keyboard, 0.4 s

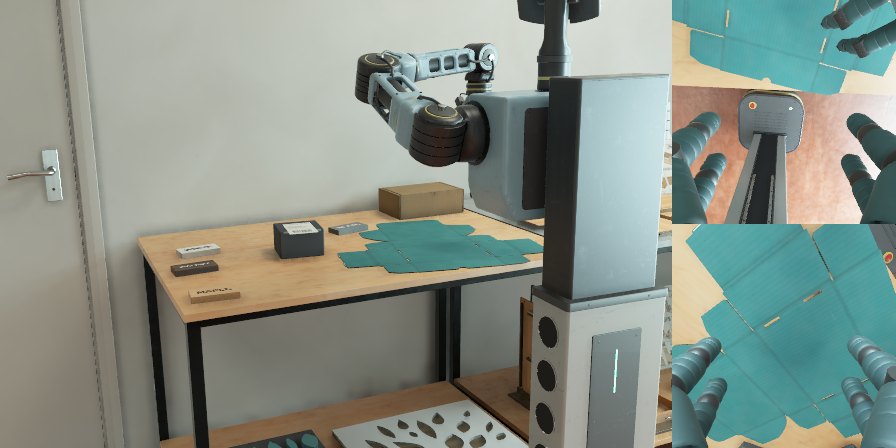R 384 382 1963, -8 100 3, -38 0 -92, 95, tips 19 -55 131, 19 56 132, -19 56 132, -19 -56 132. L 336 256 1801, 1 100 0, 91 -1 41, 95, tips 19 55 131, 19 -56 131, -19 -56 131, -19 56 131. Base. Camera 545, -1 23 97, 100 3 0

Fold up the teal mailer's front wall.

R> a20 f15 w1 e10 l1 x31 thumb 0 16 0 index 0 -14 0 middle 0 -14 0 ring 0 14 0 L> a23 f37 w3 i1 q15 l2 x32 thumb 0 -15 0 index 0 13 0 middle 0 13 0 ring 0 -13 0
